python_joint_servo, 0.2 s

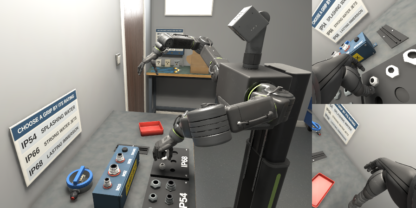R joints 4 109 14 120 95 -65 36, 447 -352 315, 0 0 -100, 100 0 0, 81, tips 13 -10 103, 18 89 104, 3 90 105, -11 90 102, -24 88 86. L joints 96 33 -121 132 37 -76 112, 417 74 50, 0 0 -100, -100 4 0, 30, tips 13 -10 105, 12 -68 105, 6 -37 62, -8 -33 55, -18 -33 50. Torso joints 754. Base. Camera 522 782 590, -10 -92 -38, -99 10 1
right.servo_j([0.075, 1.908, 0.247, 2.087, 1.659, -1.133, 0.634])
right.gripper.move(0.081)
right.move_thumb(0.013, -0.010, 0.103)
right.move_index(0.018, 0.089, 0.104)
right.move_middle(0.003, 0.090, 0.105)
right.move_ring(-0.011, 0.090, 0.102)
right.move_little(-0.024, 0.088, 0.086)
left.servo_j([1.675, 0.567, -2.118, 2.299, 0.640, -1.327, 1.951])
left.gripper.move(0.030)
left.move_thumb(0.013, -0.010, 0.105)
left.move_index(0.012, -0.068, 0.105)
left.move_middle(0.006, -0.037, 0.062)
left.move_ring(-0.008, -0.033, 0.055)
left.move_little(-0.018, -0.033, 0.050)
torso.move(0.754)
base.move(0.000, 0.000, 0.000)

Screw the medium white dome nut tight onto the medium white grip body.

right.servo_j([0.074, 1.908, 0.248, 2.087, 1.659, -1.132, 0.634])
left.servo_j([1.638, 0.558, -2.133, 2.278, 0.597, -1.324, 1.964])
left.gripper.move(0.023)
left.move_thumb(0.013, -0.015, 0.105)
left.move_index(0.013, -0.063, 0.105)
left.move_little(-0.017, -0.033, 0.049)
